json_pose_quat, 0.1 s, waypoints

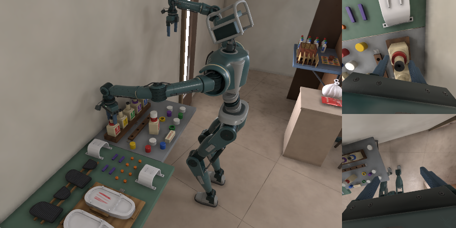R 505 -237 463, 0 0 -100, 0 -100 0, 110. L 561 488 133, 1 0 -100, 93 -37 1, 54. Base. Camera -225 1368 985, 34 -74 -58, -91 -42 1
{"right": {"position": [0.505, -0.237, 0.463], "rotation": [0.000, -1.000, 0.000, 0.000], "gripper": 0.110}, "left": {"position": [0.561, 0.488, 0.133], "rotation": [0.000, 0.826, 0.563, 0.004], "gripper": 0.054}, "base": [0.000, 0.000, 0.000]}

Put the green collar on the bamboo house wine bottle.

{"left": {"position": [0.554, 0.470, 0.159], "rotation": [-0.001, 0.830, 0.558, 0.005], "gripper": 0.057}}
